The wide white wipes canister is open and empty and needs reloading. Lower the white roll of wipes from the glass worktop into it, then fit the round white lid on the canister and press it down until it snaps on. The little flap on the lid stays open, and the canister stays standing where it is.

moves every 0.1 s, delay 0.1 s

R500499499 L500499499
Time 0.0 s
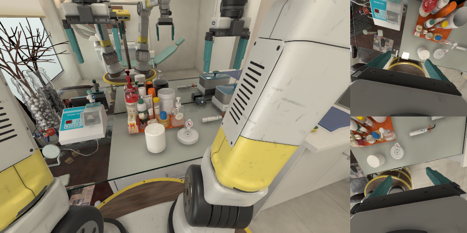C534 R541539378500600500596500528110e537484291 L437531377500600500596500528110e435487293

R494503498
R485508497501499500500 L500500498
R473514497502498501500
R463519496503497501500
R457522496504496501500
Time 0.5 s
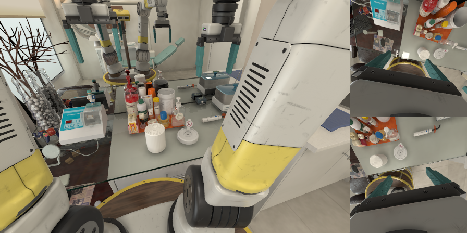C534 R533544378499600502595500530110e537484289 L437531377500600500596500528110e435487293

R455523496504497502500
R454524496503497502500
R454525496503496502500 L500499499
R453525496504496502500
R453525496504496502500
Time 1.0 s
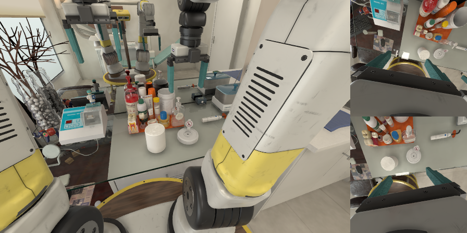C534 R508557376497600508593500537110e536484287 L437531377500600500596500528110e435487293

R455526496504496502500
R457529496504496502500
R460533497504497502500
R465537497503497502500
R473539497
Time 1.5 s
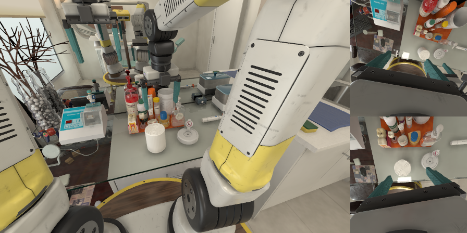C534 R484574375494599514590500543110e535484292 L437531377500600500596500528110e435487293

R482540498501499501500
R490534498
R496525499
R499514499
hold
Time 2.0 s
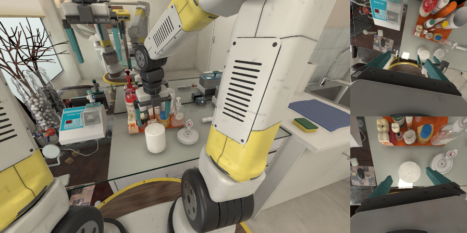C534 R477592374493599515590500544110e531484302 L437531377500600500596500528110e435487293

R501500499
hold
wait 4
R501498498
hold
hold
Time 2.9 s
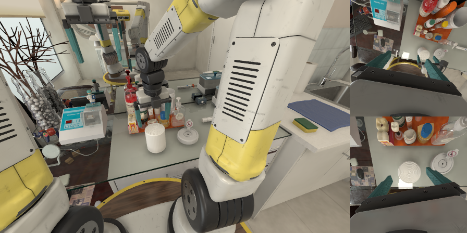C534 R477592374492599515590500544110e531484303 L437531377500600500596500528110e435487293

R500500499
R500502499
R500508499
R500515500
R500521500
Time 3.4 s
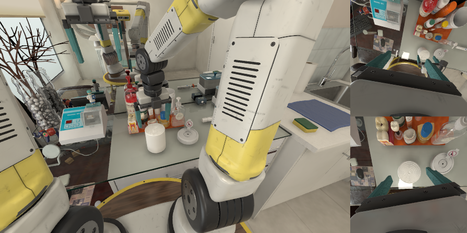C534 R477594374492599515590500544110e531484304 L437531377500600500596500528110e435487293

R501523499
R501519499
R500513499
R500506499
hold
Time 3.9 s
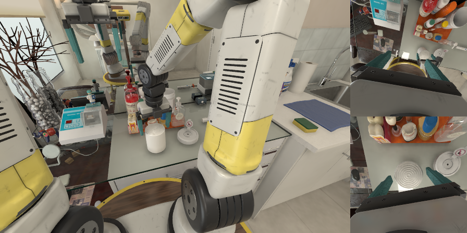C534 R477604374492599515590500544110e529485310 L437531377500600500596500528110e435487293

hold
R500499499501500500465
hold
R500499499500500500500
hold
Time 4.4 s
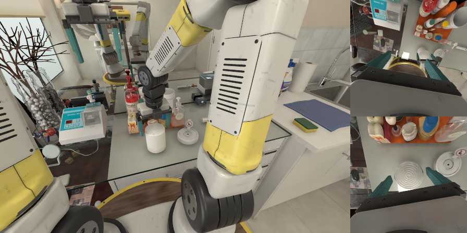C534 R477605374492598516590500544110e529485310 L437531377500600500596500528110e435487293

hold
hold
hold
hold
R501490499
R501478500
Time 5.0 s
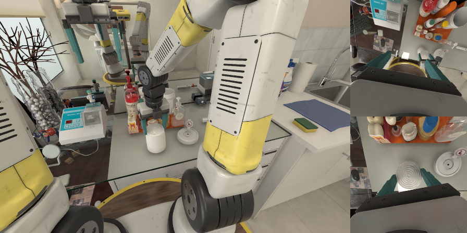C534 R477604374492598516590500544078e529485310 L437531377500600500596500528110e435487293

R500465502
R500455505
R501450508
R502450512
R502453518
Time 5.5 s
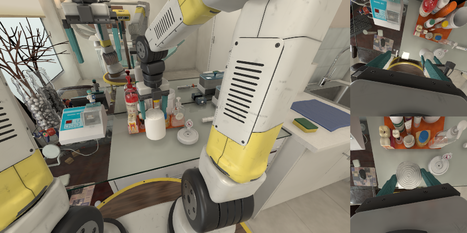C534 R478583378492598516590500544078e532484301 L437531377500600500596500528110e435487293

R503456526
R504464534
R505474541
R506484546
R507492549
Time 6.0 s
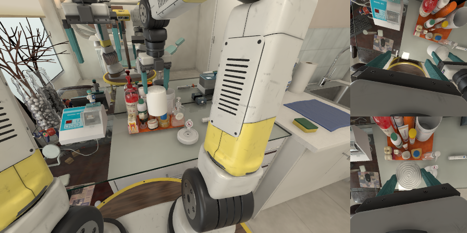C534 R480564396492599515590500544078e530485308 L437531377500600500596500528110e435487293

R506497550
R506498550
R506499550
R506499549
R506499549
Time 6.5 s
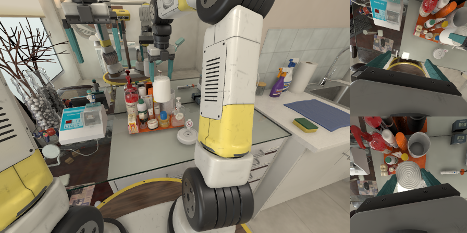C534 R483563424492599515590500544078e526492331 L437531377500600500596500528110e435487292

R506498549
R505498546
R504498540
R504498529
R503498519
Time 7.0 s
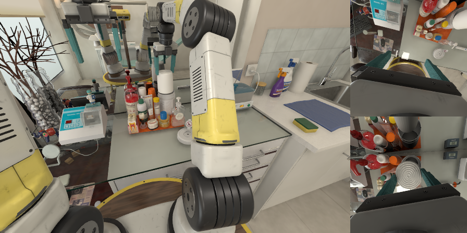C534 R486563448492599515590500544078e520506353 L437531377500600500596500528110e435487292

R501497509
R500498502
hold
hold
R500506498
R500514498
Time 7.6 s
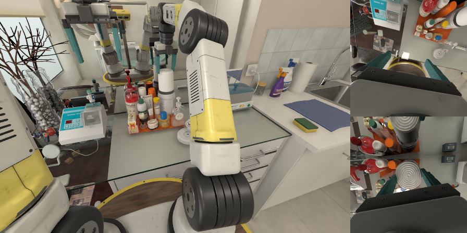C534 R487563453492598516590500544078e518510358 L437531377500600500596500528110e435487292

R500518498e506503503
R500519498e506503504
R500525498e504503503
R499530498e502503503
R500533498
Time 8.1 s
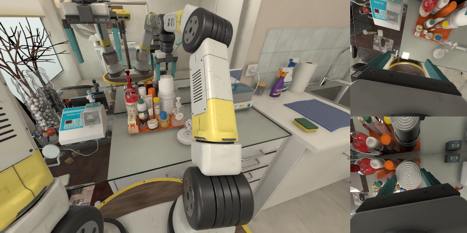C534 R486574452493599516590500544078e521510358 L437531377500600500596500528110e435487292

R500533499
R500527499
R500520498500500500532
R500509498
hold
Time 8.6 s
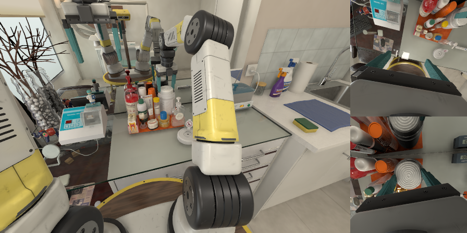C534 R486591452493599516590500544078e522511359 L437531377500600500596500528110e435487292

R500498499
hold
hold
hold
hold
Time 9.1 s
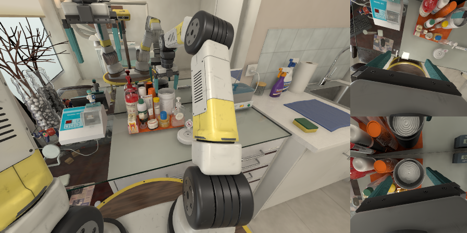C534 R486592452493598516590500544110e522511360 L437531377500600500596500528110e435487292

R501489495
R504480490
R510477478
R517479466
R521484457
R523490453
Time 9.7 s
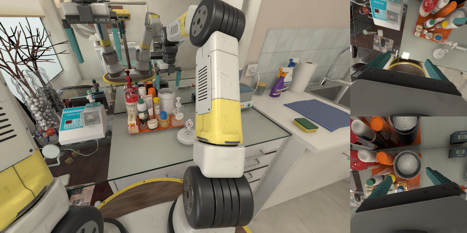C534 R491583444493598516590500544110e526503350 L437531377500600500596500528110e435487292

R524495452499499500500
R523497451
R523498451
R523499452
R523503452499499500500
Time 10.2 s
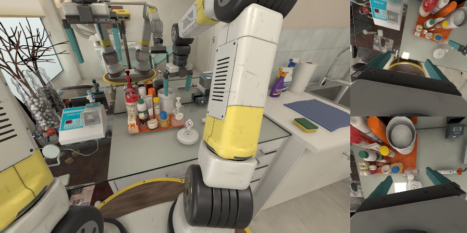C534 R503580418492598516589500545110e534490325 L437531377500600500596500528110e435487292

R523507452
R523513454
R521521457500499500500
R517531464
R514538471
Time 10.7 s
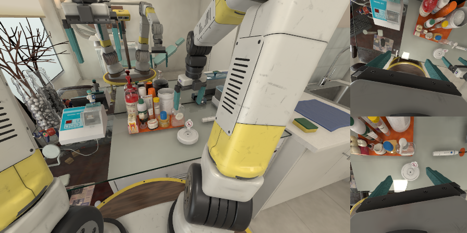C534 R516587393492598516589500546110e535485303 L437531377500600500596500528110e435487293

R509542481
R505540489
R501531495
R500521498
R500510499
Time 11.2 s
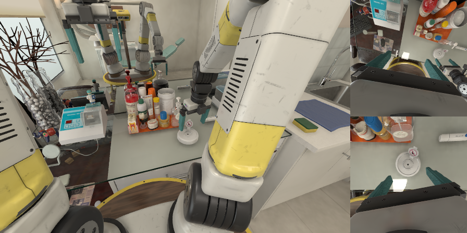C534 R520607384492598515589500546110e536485306 L437531377500600500596500528110e435487293

hold
hold
R500510499
R500523499500499500500
R501531499
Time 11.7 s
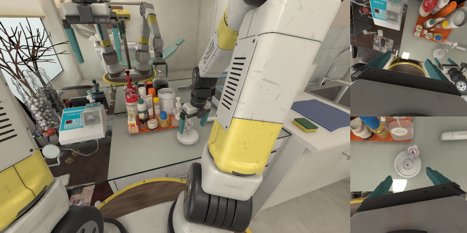C534 R520612385492598515589500546110e537486309 L437531377500600500596500528110e435487293

R501532500
R499528501
R497521503
R495512506
R494505510
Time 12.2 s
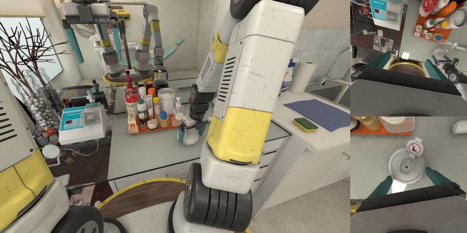C534 R520628385491599515588501547110e538490324 L437531377500600500596500528110e435487292

R493501512
R494500511
R496499506
hold
hold
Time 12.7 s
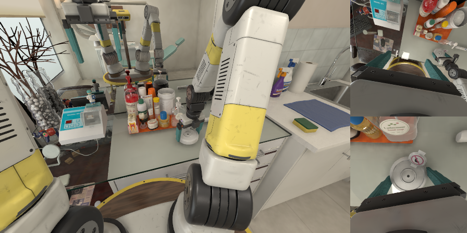C534 R517629391492599515588500547110e537492329 L437531377500600500596500528110e435487292

R500499499500499499460
R500500499500499499460
R500500499500500500460
R500500499500501500490
R500500499500500500490
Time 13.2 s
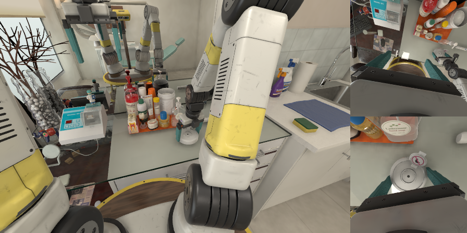C534 R517629391492599515588500548107e536492329 L437531377500600500596500528110e435487292

R500500499500500500490
hold
hold
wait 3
R500489499
R499477500
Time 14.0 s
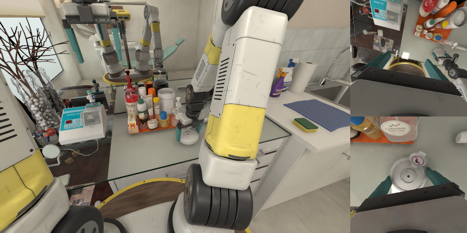C534 R517629391492599515588500547107e536492329 L437531377500600500596500528110e435487292

R499464502501500501500
R498455503
R498450503501500501500
R498448503501501501500
R498447503501501501500
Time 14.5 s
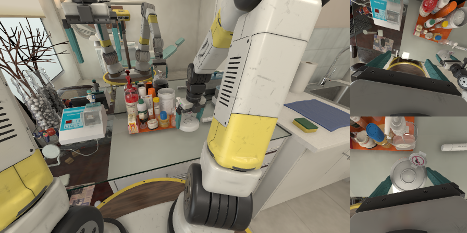C534 R516606393491598517588500547107e536487314 L437531377500600500596500528110e435487293

R497448505
R494452512501500500500
R489459521502500501500
R483474533502501501500
R479489542
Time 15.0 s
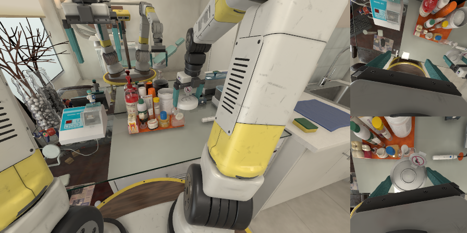C534 R512581401490598519589500546107e535485305 L437531377500600500596500528110e435487293

R477498547502501501500
R477500547
R477499546e496516546
R476500546502501501500
R477503546503501501500
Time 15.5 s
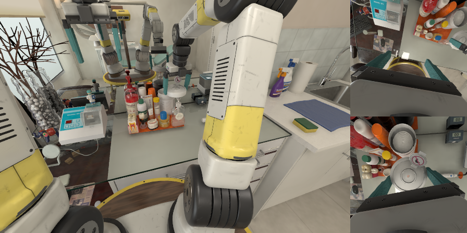C534 R500580426489597520589501545107e533491328 L437531377500600500596500528110e435487292

R477507545503500501500
R479512540
R482515534
R487513525
R492510516
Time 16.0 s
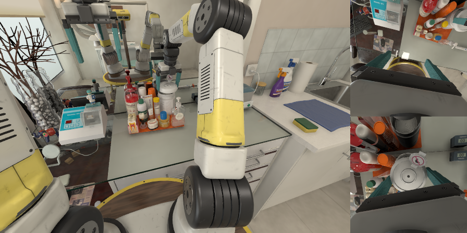C534 R488586448488597522590501544107e527503350 L437531377500600500596500528110e435487292

R496504507
hold
hold
hold
R500504499
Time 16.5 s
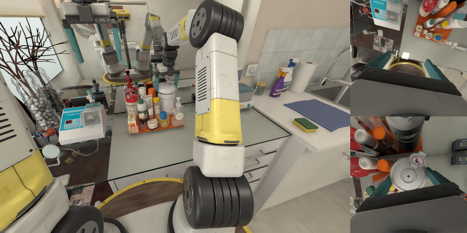C534 R487588452488597523590500544107e525506354 L437531377500600500596500528110e435487292

R500508500500501500500
R500508500
R499505500
R499503500
R498502501
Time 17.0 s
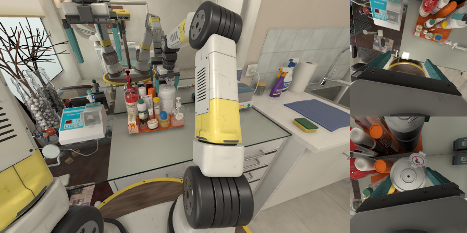C534 R487591452488597523590500544107e525507355 L437531377500600500596500528110e435487292

R498502501
R499502501
R500502500500500499500
R500503499498500499500
R500505498496500498500
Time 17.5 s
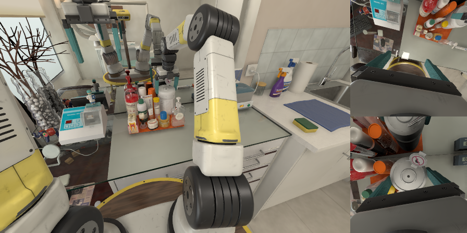C534 R486593453489597522590500544107e524508356 L437531377500600500596500528110e435487292

R501505498494500497500
R500503498
hold
hold
hold
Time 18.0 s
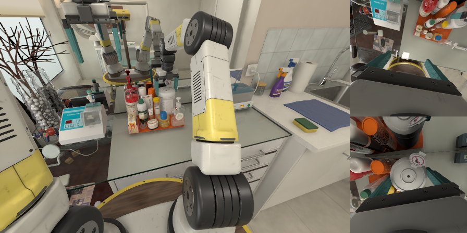C534 R487595453492598516590500543107e522512360 L437531377500600500596500528110e435487292

R500499499
hold
R500501499
R500504499
R500507499499499500500
R500511499
R500515499500500500500
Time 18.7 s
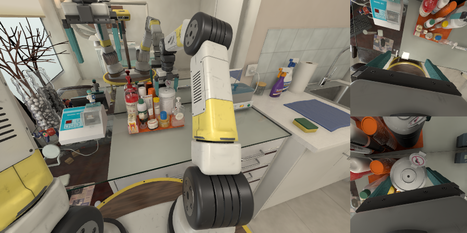C534 R487596453492599515590500544107e522512361 L437531377500600500596500528110e435487292

R500519499
R500521499
hold
R500517499
R500511499
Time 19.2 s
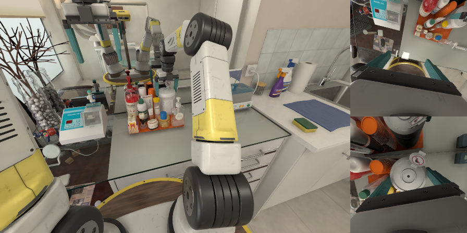C534 R486596454492598517590500544107e522512361 L437531378500600500596500528110e435487294

R500505499
R500498498
R500496498
hold
hold
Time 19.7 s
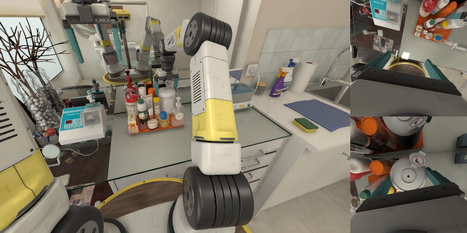C534 R487596453493598516590500544107e521512360 L437531377500600500596500528110e435487292

R500496498
hold
hold
R500497499
R500499499
R500502499
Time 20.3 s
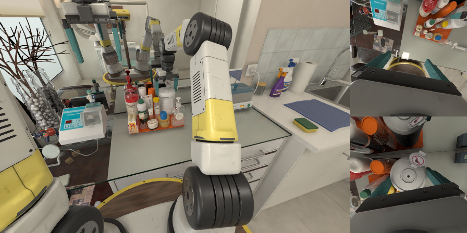C534 R487595453493599515590500544107e521512360 L437531377500600500596500528110e435487292

R501503499
R501503499
R500503499500500500510
hold
R500497499
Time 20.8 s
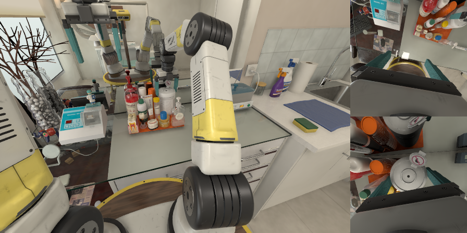C534 R487596453492598515590500544107e522512361 L437531377500600500596500528110e435487292

R500488499
R500477498
R500472498
R501466497
R502458494
